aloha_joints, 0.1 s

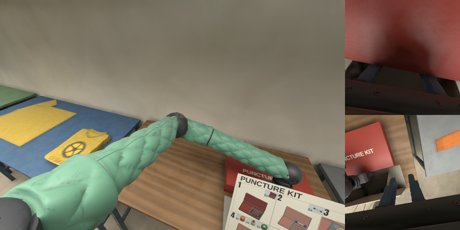R joints 112 83 -109 113 93 -91 -148, 627 -562 356, 0 0 -100, -4 -100 0, 26. L joints 74 -2 -103 87 84 -77 -90, 571 -300 48, -17 0 -99, -1 -100 0, 78. Torso joints 798. Base. Camera 139 27 757, 77 29 -56, 35 -94 0
[1.300, -0.034, -1.799, 1.521, 1.471, -1.345, -1.571, 0.71, 1.955, 1.443, -1.910, 1.972, 1.627, -1.589, -2.576, 0.24, 0.798, 0.000, 0.000, 0.000]

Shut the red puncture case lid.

[1.301, -0.033, -1.794, 1.520, 1.477, -1.348, -1.580, 0.71, 1.955, 1.443, -1.910, 1.973, 1.627, -1.590, -2.576, 0.24, 0.798, 0.000, 0.000, 0.000]
